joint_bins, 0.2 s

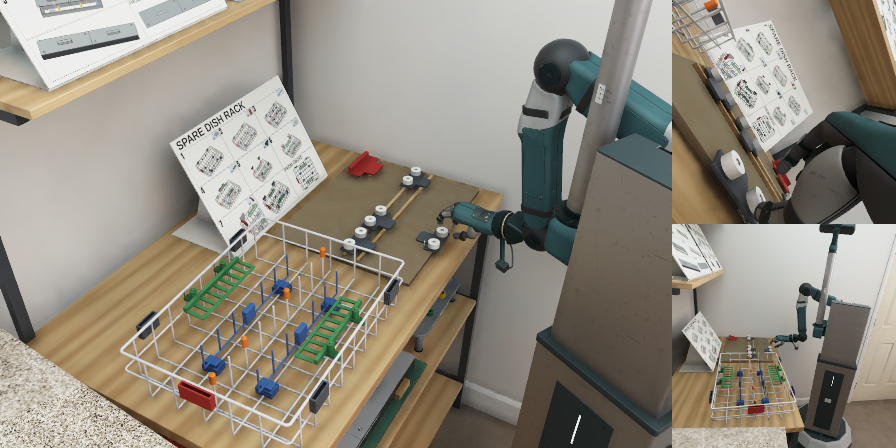R joints -104 63 128 -86 -19, -69 491 59, 4 67 -75, -45 68 58, 21, tips 16 22 124, 16 72 126, 6 44 74. Torso joints 751. Base. Camera -989 -448 998, 44 68 -58, 84 -54 0

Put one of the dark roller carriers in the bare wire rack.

127 147 118 105 146 56 128 128 128 128 128 128 128 128 128 128 128 128 128
